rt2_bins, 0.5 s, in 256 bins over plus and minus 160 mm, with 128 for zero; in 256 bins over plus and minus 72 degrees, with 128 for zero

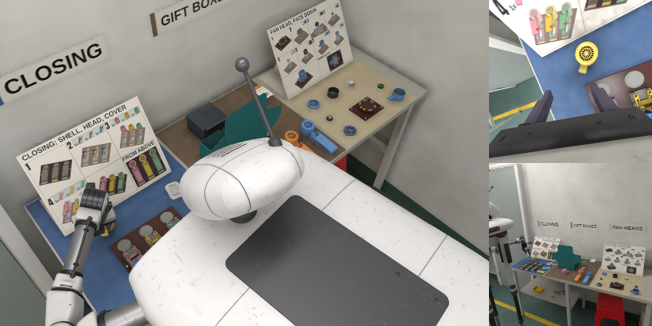R 697 72 107, 32 3 -95, -29 -95 -13, 70. Base. Camera -118 323 1283, 43 -49 -76, -75 -66 1

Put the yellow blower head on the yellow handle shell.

0 158 89 103 115 128 119 92 128 128 128
